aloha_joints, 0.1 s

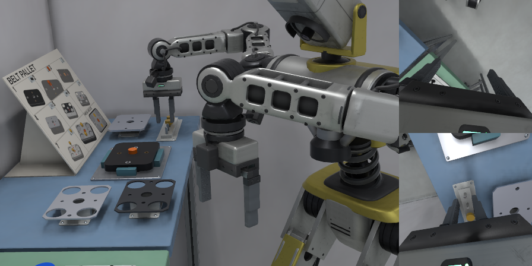R joints 78 135 -79 115 -81 89 -70, 123 -562 913, 0 0 -100, 77 -64 0, 30. L joints 104 35 -88 98 -77 98 -115, 437 128 982, 0 0 -100, 0 100 0, 110. Torso joints 328. Base. Camera 919 752 1373, -54 -78 -32, -81 59 -5
[1.817, 0.612, -1.534, 1.719, -1.344, 1.714, -2.014, 1.00, 1.369, 2.353, -1.385, 2.000, -1.422, 1.552, -1.213, 0.27, 0.328, 0.000, 0.000, 0.000]

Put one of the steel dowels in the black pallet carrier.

[1.817, 0.612, -1.535, 1.719, -1.344, 1.714, -2.014, 1.00, 1.368, 2.352, -1.392, 2.001, -1.426, 1.546, -1.211, 0.27, 0.328, 0.000, 0.000, 0.000]
